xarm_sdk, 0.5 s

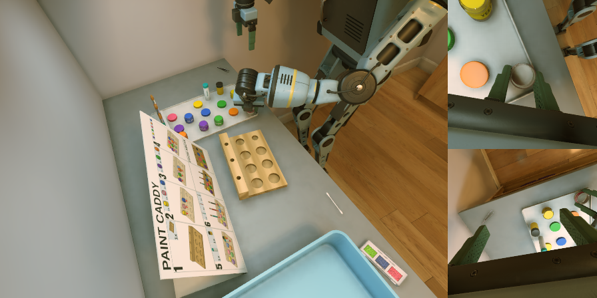R 419 -103 213, 0 0 -100, 0 100 0, 110. L 474 78 25, -21 -35 -91, -87 50 1, 35. Base. Camera 753 704 683, -14 -58 -80, -94 33 -8
right.set_servo_cartesian([419.1, -103.3, 212.7, -180.0, 0.0, 180.0])
right.set_gripper_position(850)
left.set_servo_cartesian([474.2, 78.2, 25.2, 179.2, -24.1, -119.7])
left.set_gripper_position(267)
base.move(0.0, 0.0, 0.0)

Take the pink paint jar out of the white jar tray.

right.set_servo_cartesian([419.6, -103.4, 212.7, -180.0, 0.0, 180.0])
left.set_servo_cartesian([469.4, 119.2, 67.8, 179.8, -24.0, -114.0])
left.set_gripper_position(222)
